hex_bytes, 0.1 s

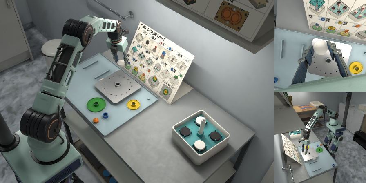R -98 1067 1274, 9 97 23, 92 0 -39, 47. Base. Camera 1205, -1 72 69, 100 1 0

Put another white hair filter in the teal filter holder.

7CB9247E77F17FE83CB8B800800800
